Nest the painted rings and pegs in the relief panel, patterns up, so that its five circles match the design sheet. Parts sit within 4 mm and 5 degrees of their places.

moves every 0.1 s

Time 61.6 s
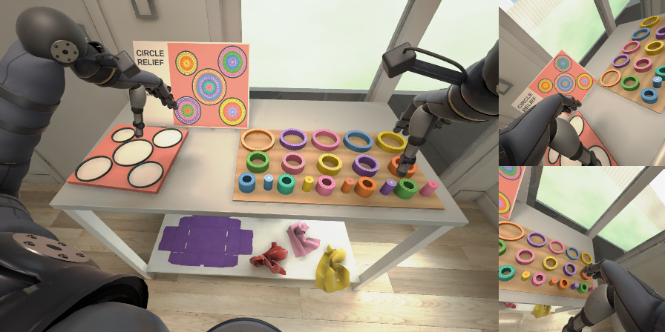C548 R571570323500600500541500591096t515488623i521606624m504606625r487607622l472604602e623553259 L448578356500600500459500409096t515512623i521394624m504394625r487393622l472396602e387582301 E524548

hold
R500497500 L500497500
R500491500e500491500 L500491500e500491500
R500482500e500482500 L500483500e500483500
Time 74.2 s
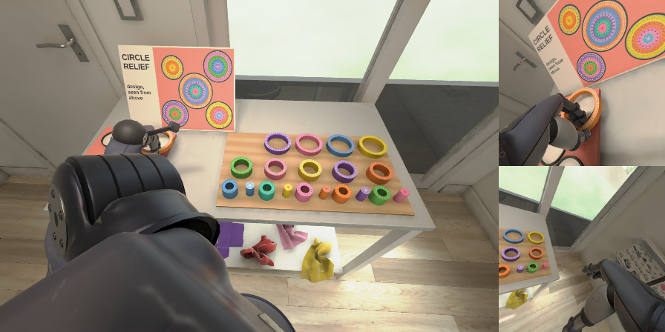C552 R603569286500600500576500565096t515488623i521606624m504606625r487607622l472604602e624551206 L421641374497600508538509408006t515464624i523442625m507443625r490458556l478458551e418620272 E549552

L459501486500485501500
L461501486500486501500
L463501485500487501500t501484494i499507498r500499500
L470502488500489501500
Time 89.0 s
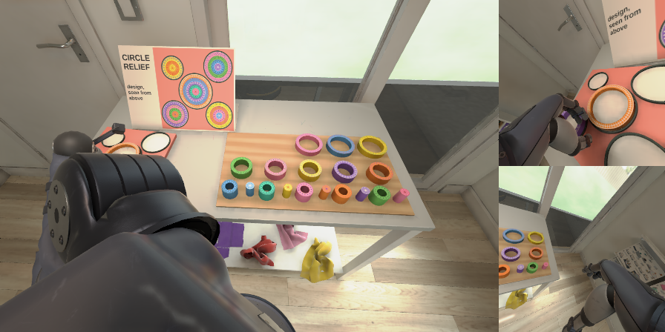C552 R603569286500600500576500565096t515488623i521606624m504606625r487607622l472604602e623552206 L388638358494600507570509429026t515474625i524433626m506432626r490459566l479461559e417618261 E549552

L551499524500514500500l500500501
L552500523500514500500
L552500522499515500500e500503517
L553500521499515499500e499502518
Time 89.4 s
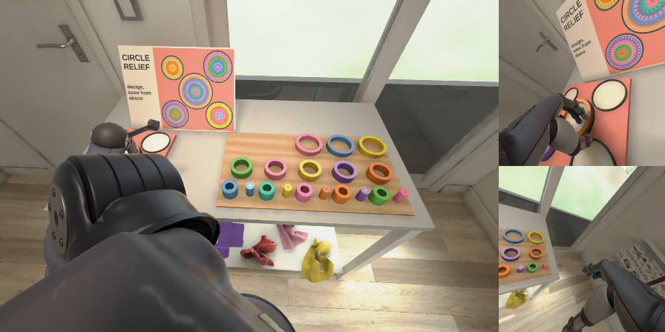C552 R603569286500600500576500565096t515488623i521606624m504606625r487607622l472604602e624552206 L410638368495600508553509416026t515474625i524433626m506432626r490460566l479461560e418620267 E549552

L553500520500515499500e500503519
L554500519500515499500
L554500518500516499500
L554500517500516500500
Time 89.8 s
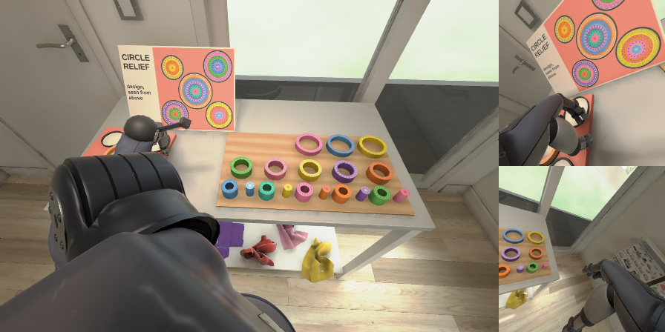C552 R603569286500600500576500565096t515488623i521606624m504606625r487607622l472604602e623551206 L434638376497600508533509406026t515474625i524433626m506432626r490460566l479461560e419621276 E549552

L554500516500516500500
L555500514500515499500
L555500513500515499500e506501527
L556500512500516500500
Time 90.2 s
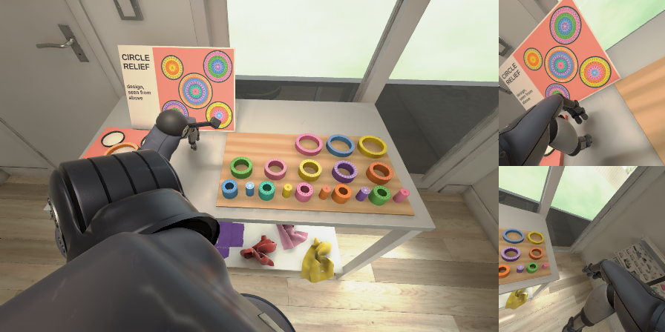C552 R603569286500600500576500565096t515488623i521606624m504606625r487607622l472604602e623551206 L458638382499600508510508401026t515474625i524433626m506432626r490460566l479461560e422622288 E549552

L556500511500516500500
L556500510500515499500
L556500509500515499500
L556500507500515499500
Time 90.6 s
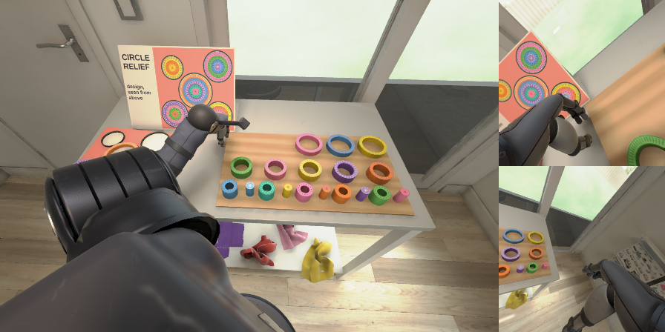C552 R603569286500600500576500565096t515488623i521606624m504606625r487607622l472604602e623551206 L482639386501600508488508401026t515474625i524433626m506432626r490460566l479461560e428623301 E549552

L556499506500514499500
L556500505500514500500
L557500504500513500500
L557500502500513499500
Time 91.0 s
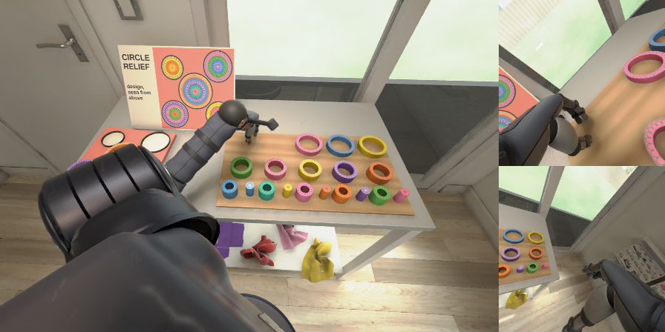C552 R603569286500600500576500565096t515488623i521606624m504606625r487607622l472604602e623551206 L506639388502600507468508405026t515474625i524433626m506432626r490460566l479461560e438623313 E549552

L557500501500513499500
L557500500500513499500
L557500499500512499500
L557500498500511499500
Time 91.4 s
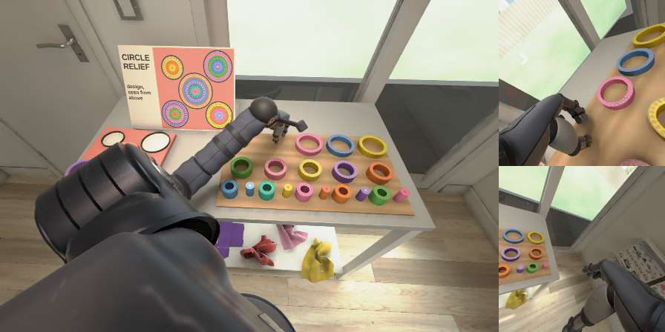C552 R603569286500600500576500565096t515488623i521606624m504606625r487607622l472604602e623551206 L531639388503600507451507413026t515474625i524433626m506432626r490460566l479461560e453623322 E549552

L557500496500511500500
L557500495500511500500
L557500494500511499500
L557500493500510499500
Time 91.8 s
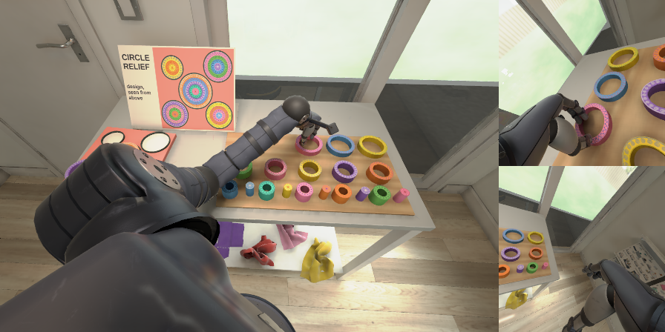C552 R603569286500600500576500565096t515488623i521606624m504606625r487607622l472604602e623551206 L555639386504600506438507422026t515474625i524433626m506432626r490460566l479461560e471621327 E549552

L554500492500509500500
L551500492500509499500
L542501493500507499500
L531502494500505499500
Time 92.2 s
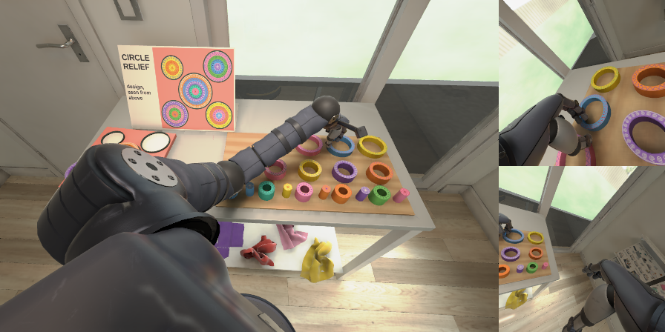C552 R603569286500600500576500565096t515488623i521606624m504606625r487607622l472604602e623551206 L575639383504600505429507430026t515474625i524433626m506432626r490460566l479461560e487617328 E549552

L518502496500503500500
hold
hold
hold
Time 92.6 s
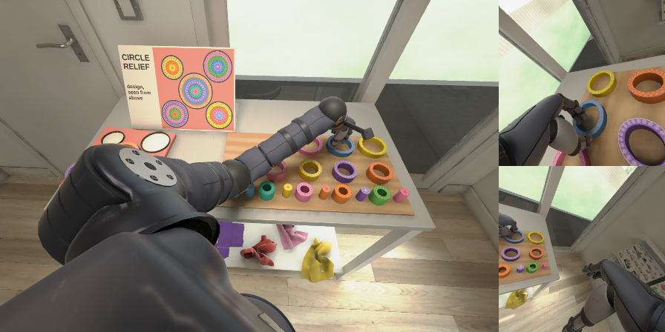C552 R603569286500600500576500565096t515488623i521606624m504606625r487607622l472604602e623551206 L578640383504600505428507431026t515474625i524433626m506432626r490460566l479461560e490616328 E549552

L499509500
L499518500
L499521499
L499518500
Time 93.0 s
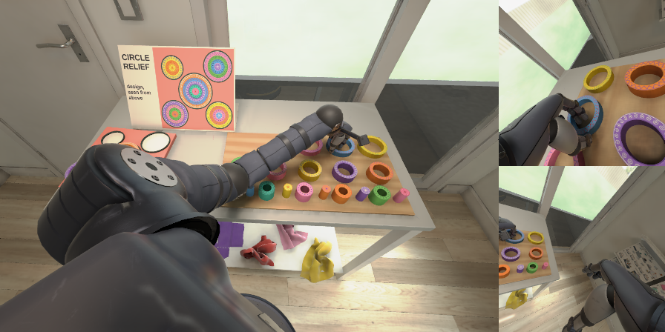C552 R603569286500600500576500565096t515488623i521606624m504606625r487607622l472604602e623551206 L578646383505600505428507431026t515474625i524433626m506432626r490460566l479461560e489617327 E549552

L500511500
L500503500
hold
Lt500495500i500506500m500505500
Lt500494500m500506500
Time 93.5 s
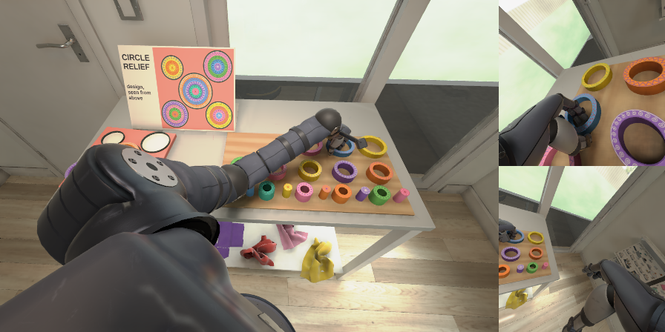C552 R603569286500600500576500565096t515488623i521606624m504606625r487607622l472604602e623551206 L578648383505600505428507431024t515473625i524434626m506433626r490460566l479461560e489618326 E549552

Lt500494500i500507500m500506500
Lt500495500i500507500m500506500
Lt500495500i500507500m500506500
Lt500495500i499507500m500506500
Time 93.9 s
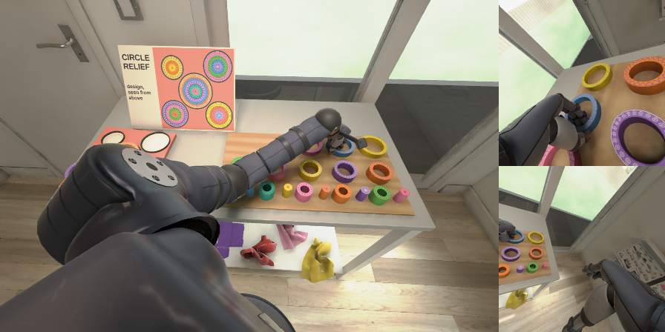C552 R603569286500600500576500565096t515488623i521606624m504606625r487607622l472604602e623551206 L578648383505600505428507431010t515467625i524442626m506441626r490460566l479461560e489618326 E549552

Lt501496499i499504499m500502499
Lt501489496i498506497m500504497r500500498l500500498
L500498500t502482493i498508496m499507496r500500497
L500491500t502481493m499508496r500500497l501500497
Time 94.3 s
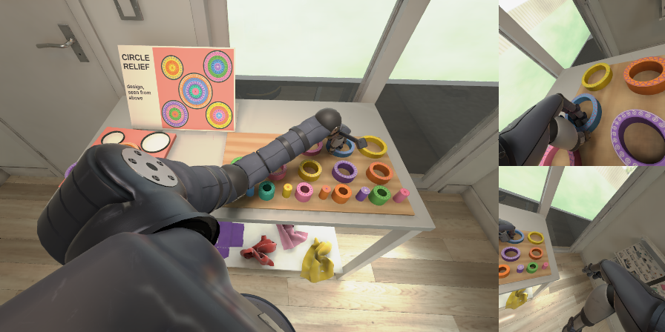C552 R603569286500600500576500565096t515488623i521606624m504606625r487607622l472604602e623551206 L578648383504600505428506431007t515465625i524444626m507442625r490460564l478461558e489618326 E549552

L500484500t502481493i498510496m499509496r500500497
L500477500t502482494r500500497l501499498
L500474499r500500497l501499498
L500482499r500500497l500500498
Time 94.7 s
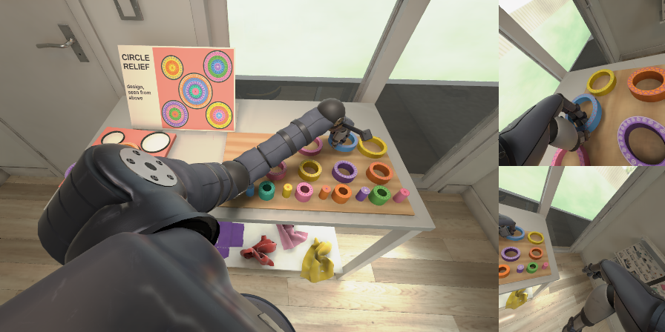C552 R603569286500600500576500565096t515488623i521606624m504606625r487607622l472604602e623551206 L578639383505600505428507431007t514465624i524444626m506442625r490460561l479460555e490616328 E549552

Ll500500498
Lr500499497l500500498
hold
L498500501l500499498
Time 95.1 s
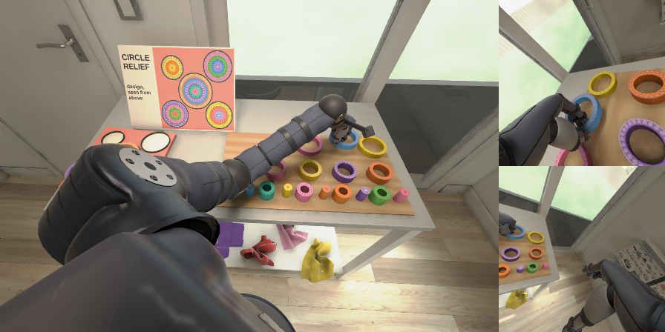C552 R603569286500600500576500565096t515488623i521606624m504606625r487607622l472604602e623551206 L578638382505600505428507431007t514465624i524444626m506442625r491459557l479460553e490616328 E549552

L487500502500498499500
L473500504500496499500r499499499
L460500506500493500500
L451499506500492500500
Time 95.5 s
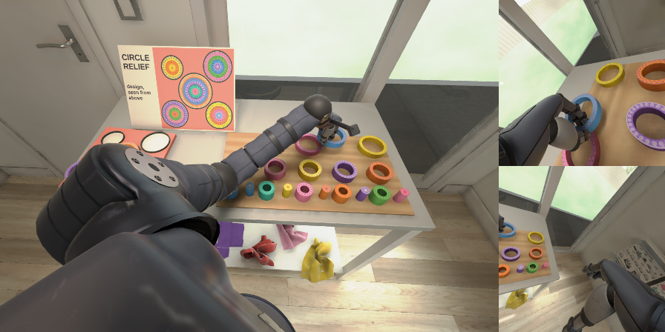C552 R603569286500600500576500565096t515488623i521606624m504606625r487607622l472604602e623551206 L565638385505600505434507426007t514465624i524444626m506442625r490458556l478459551e482618328 E549552

L448499506500491500500r500498499l500499499
L448500506500491500500
L448500505500491501500
L448500504500491501500
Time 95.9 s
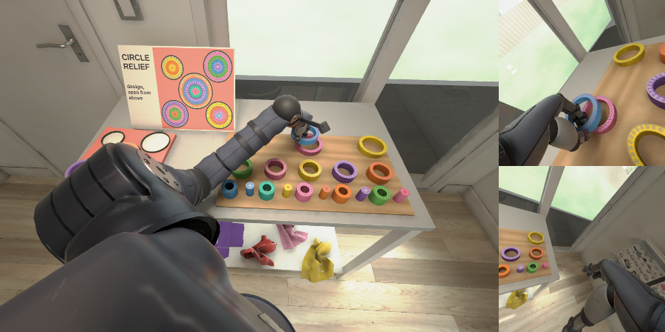C552 R603569286500600500576500565096t515488623i521606624m504606625r487607622l472604602e623551206 L543638387504600506444508418007t514465624i524444626m506442625r490457556l478458550e465622325 E549552

L449500503500490500500
L449500502500489500500
L448500501500489501500
L449500500500489501500
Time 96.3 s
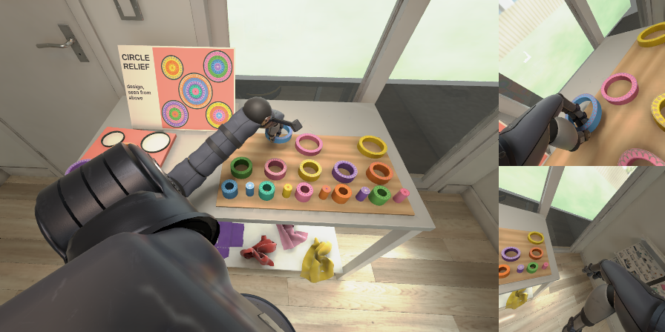C552 R603569286500600500576500565096t515488623i521606624m504606625r487607622l472604602e623551206 L520638388503600507458508410007t514465624i524444626m506442625r490457556l478458550e450623320 E549552

L449500499500489500500
L449500499500489500500
L449500498500488501500
L450500497500488501500
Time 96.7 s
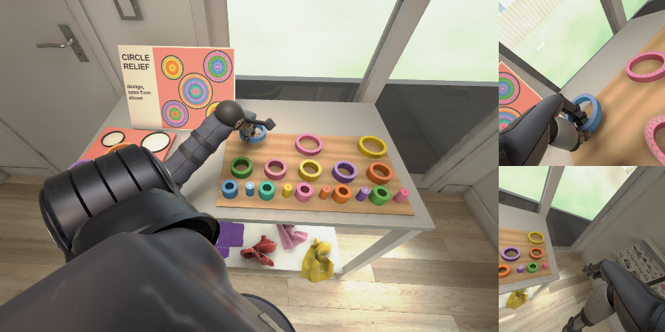C552 R603569286500600500576500565096t515488623i521606624m504606625r487607622l472604602e624551206 L498638387502600508474508404007t514465624i524444626m506442625r490457556l478458550e437623312 E549552

L450500496500488501500e475497478
L450500496500488500500e477497477
L450500495500487500500e481498476
L450501494500487501500
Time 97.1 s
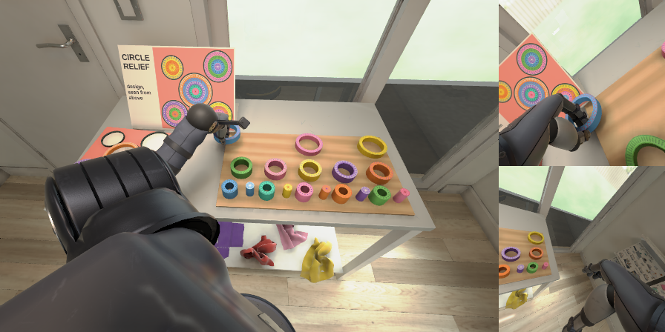C552 R603569286500600500576500565096t515488623i521606624m504606625r487607622l472604602e624551206 L477638385501600508492508401007t514465624i524444626m506442625r490457556l478458550e427622301 E549552

L451500494500487501500
L451500493500486500500
L451500493500486500500
L451500492500487501500
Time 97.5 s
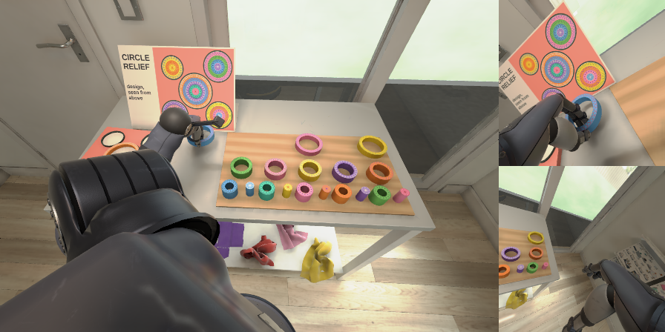C552 R603569286500600500576500565096t515488623i521606624m504606625r487607622l472604602e623551206 L455638382500600508512508401007t514465624i524444626m506442625r490457556l478458550e422622290 E549552

L451500491500487501500
L451500490500486501500
L452500490500486501500e493496480
L452500490500486501500e493495481
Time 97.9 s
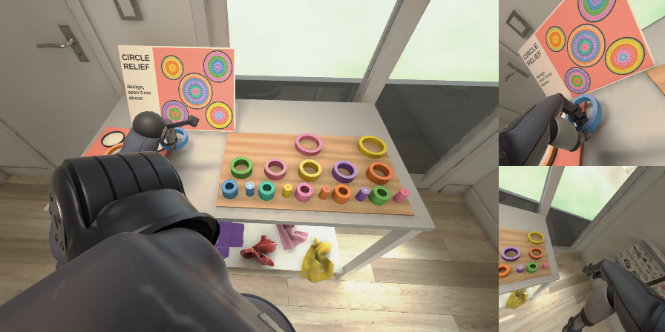C552 R603569286500600500576500565096t515488623i521606624m504606625r487607622l472604602e623552206 L434638378497600508531509405007t514465624i524444626m506442625r490457556l478458550e419621281 E549552

L451500489500487500500e495496482
L451500488500487500500e496498483
L452500487500487501500e496497485
L453500486500487501500i499509497e497497486
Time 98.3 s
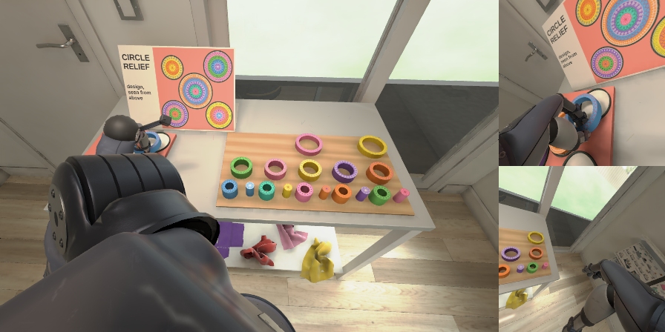C552 R603569286500600500576500565096t515488623i521606624m504606625r487607622l472604602e624552206 L413638373496600507549508413007t514465624i524444626m506442625r490457556l478458550e417619273 E549552

L455500487500488501500e497496487
L459502488500489500500
L467504490500492500500
L476505492500494501500
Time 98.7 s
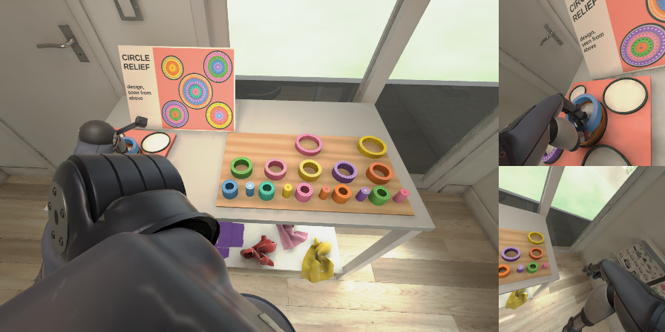C552 R603569286500600500576500565096t515488623i521606624m504606625r487607622l472604602e624552206 L397639368495600507561508421007t514465624i525444626m506442626r490457556l478458550e416618269 E549552

L488504496
L497501499
L500500500
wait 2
L499502500501500500500
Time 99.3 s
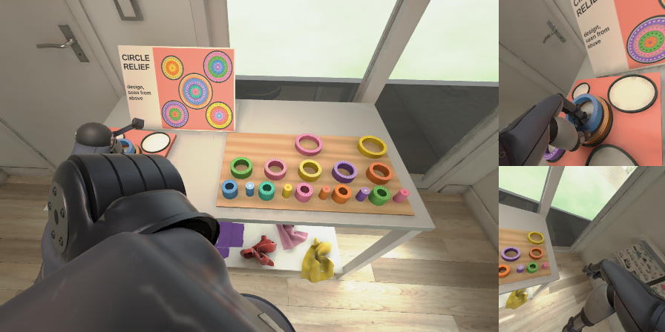C552 R603569286500600500576500565096t515488623i521606624m504606625r487607622l472604602e624552206 L395640367494600507562509422007t514465624i525444626m506442626r490457556l478458550e416618268 E549552

L498505500
L499506500
L500505500
L500504500
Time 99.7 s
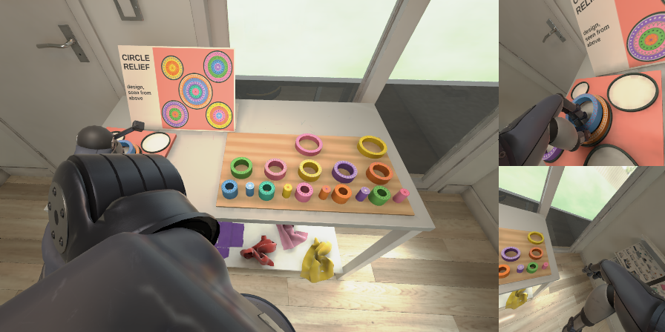C552 R603569286500600500576500565096t515488623i521606624m504606625r487607622l472604602e624552206 L395642367494600507562509422007t514465624i525444626m506442626r490457556l478458550e417619267 E549552

L499503499
L500502500
L500501501
L501501501
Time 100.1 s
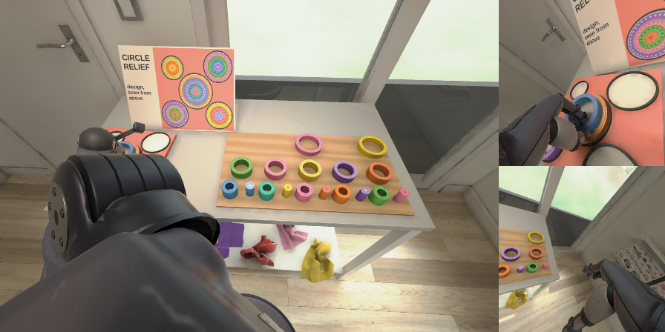C552 R603569286500600500576500565096t515488623i521606624m504606625r487607622l472604602e624552206 L395643367494600507562509422007t514465624i525444626m506442626r490457556l478458550e417619267 E549552

Lt503486496i498507498m500507497
L501501499t501495499i499502499m500502499
L501502499t500501500i500499500m500499500
L500502499t500502500i500498500m499498500
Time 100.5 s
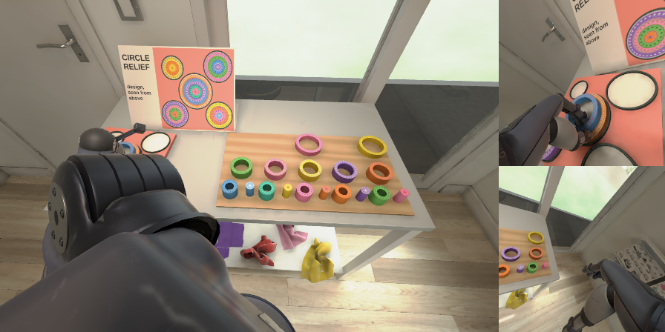C552 R603569286500600500576500565096t515488623i521606624m504606625r487607622l472604602e624552206 L395644367494600507562510422009t515466625i524443626m507441626r490457556l478458550e418619267 E549552

L499502500t500503500i500497500m500497500
Lt500504500i500496500m500496500
Lt500509499i500490499m500492499r500502504l500502504
Lt500510499i500492499m500494499l500501503
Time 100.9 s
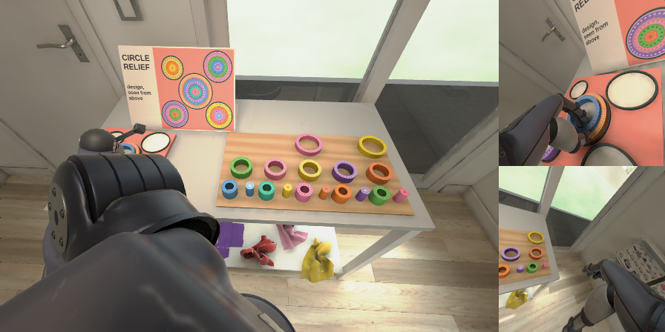C552 R603569286500600500576500565096t515488623i521606624m504606625r487607622l472604602e623552206 L395644368494600508562510422018t515469624i525437626m506436626r490457557l478459551e418619267 E549552

Lt500510500i499495500r500502507l501502505
L501499500t500502500r500500504l501501502
L504489501t500498500r500500504l500500502
L510481503500502500500t500496501r500500502l500500502
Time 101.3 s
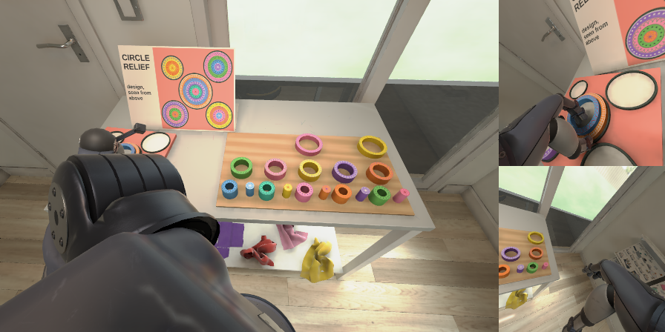C552 R603569286500600500576500565096t515488623i521606624m504606625r487607622l472604602e624552206 L395643368494600507562510422029t515476624i524432626m506433625r490459563l478460556e417619267 E549552

L527484508500507500500r500500502
L544492513500511500500r500500502l500500502e499501510
L553498515500514500500l500500502
L555500515500514500500r500501501
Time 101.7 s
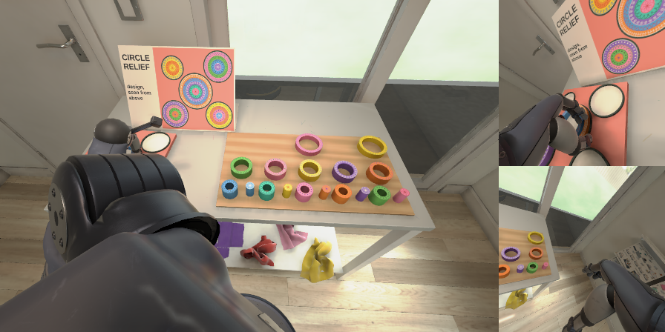C552 R603569286500600500576500565096t515488623i521606624m504606625r487607622l472604602e623552206 L412638372495600508550510414026t515474625i524432626m506432625r490459566l478460558e417619271 E549552

L556500514500515500500
L556500513500515500500
L555500513500515499500l501501501e502502521
L555500512499515499500
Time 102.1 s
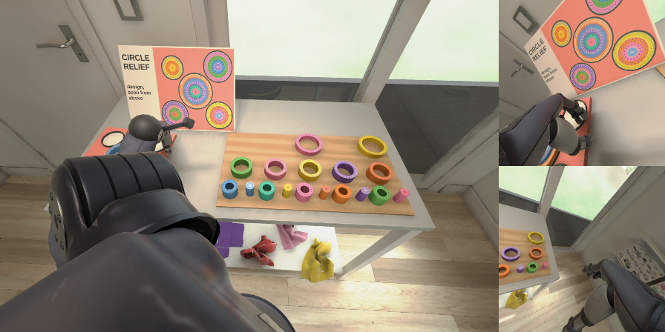C552 R603569286500600500576500565096t515488623i521606624m504606625r487607622l472604602e623551206 L436638378496600509531510405026t515474625i524432626m506432625r490460566l478461559e419621279 E549552

L555500511499516499500
L556500510500516500500
L556500509500516500500
L556500509500515499500
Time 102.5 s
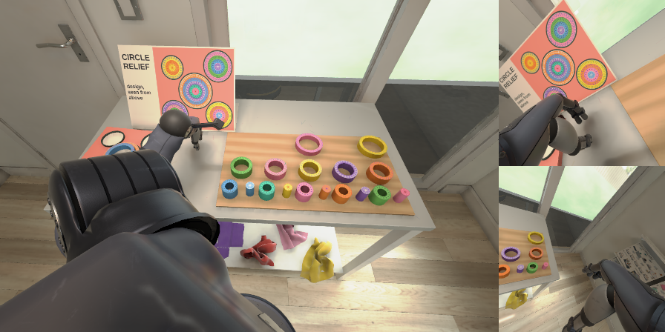C552 R603569286500600500576500565096t515488623i521606624m504606625r487607622l472604602e623551206 L460638382498600509508509401026t515474625i524432626m506432625r490460566l479461560e422622290 E549552

L556500508500515499500
L556500508500515499500
L556499507500515499500
L556499506500514500500
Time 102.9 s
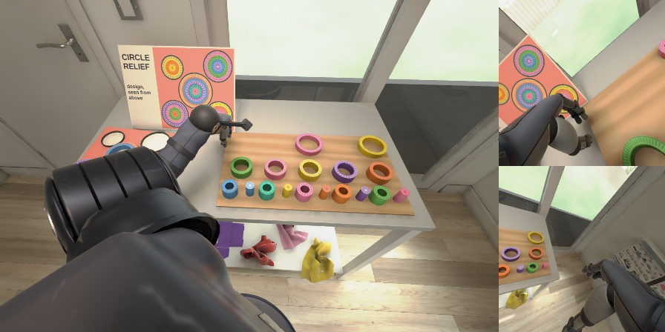C552 R603569286500600500576500565096t515488623i521606624m504606625r487607622l472604602e623551206 L484638386501600509486509401026t515474625i524432626m506432625r490460566l479461560e429623303 E549552

L556500504500514500500
L557500504500514499500
L557500503500513499500
L557500503500513499500
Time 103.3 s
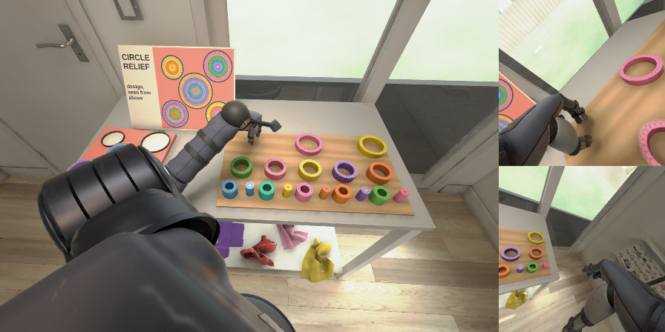C552 R603569286500600500576500565096t515488623i521606624m504606625r487607622l472604602e623551206 L509638388502600508466508406026t515474625i524432626m506432625r490460566l479461560e441623315 E549552

L557500502500513499500
L557500501500512499500
L557500500500511500500
L557500499500511500500
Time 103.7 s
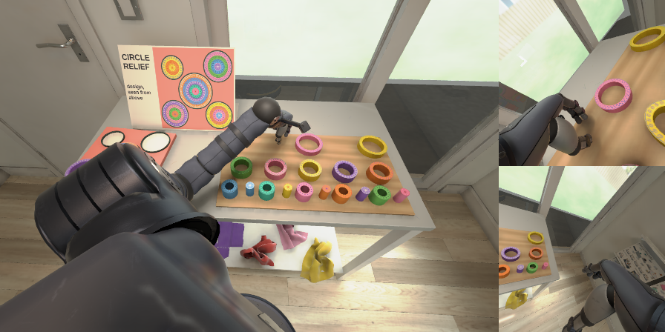C552 R603569286500600500576500565096t515488623i521606624m504606625r487607622l472604602e623551206 L533639388503600507450508414026t515474625i524432626m506432625r490460566l479461560e457622323 E549552

L557500498500510499500
L557500498500510499500
L557500497500510499500
L557500496500510499500
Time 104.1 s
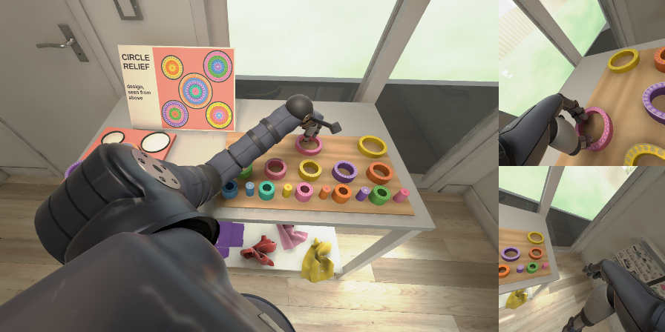C552 R603569286500600500576500565096t515488623i521606624m504606625r487607622l472604602e623551206 L557639388504600506437508422026t515474625i524432626m506432625r490460566l479461560e475620328 E549552

L557500495500509499500
L557500495500508500500
L557500494500508500500
L556500493500508499500
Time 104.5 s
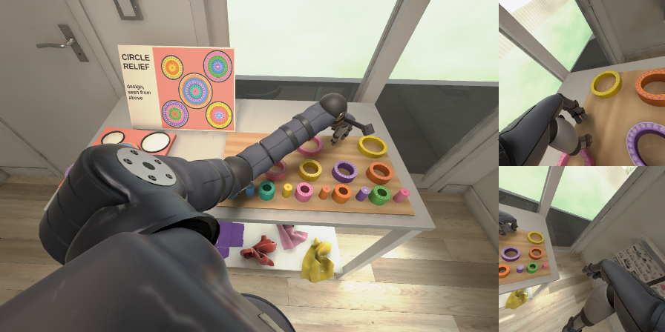C552 R603569286500600500576500565096t515488623i521606624m504606625r487607622l472604602e623551206 L582639386504600505428507431026t515474625i524432626m506432625r490460566l479461560e494613330 E549552

L553500492500507499500
L549501492500506499500
L539502493500505499500
L528503494499504500500
